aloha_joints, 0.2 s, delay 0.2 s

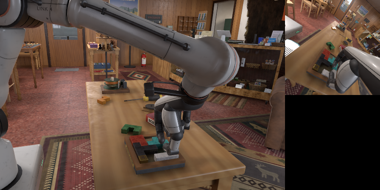R joints 30 25 85 -3 108 -154, 538 -160 46, -3 -1 -100, 10 99 -1, 9, tips 25 45 154, 25 89 157, 9 61 104, -14 57 91, -30 55 83. Torso joints 330. Base. Camera 307 -614 361, 32 90 -31, 95 -32 3
[0.527, 0.432, 1.490, -0.045, 1.879, -2.693, 0.06, 0.025, 0.045, 0.154, 0.025, 0.089, 0.157, 0.009, 0.061, 0.104, -0.014, 0.057, 0.091, -0.030, 0.055, 0.083, 0.330, 0.000, 0.000, 0.000]

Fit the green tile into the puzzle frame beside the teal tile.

[0.419, 0.186, 1.772, 0.176, 1.587, -2.343, 0.07, 0.025, 0.044, 0.154, 0.025, 0.089, 0.156, 0.009, 0.062, 0.105, -0.014, 0.057, 0.093, -0.030, 0.055, 0.085, 0.329, 0.000, 0.000, -0.001]
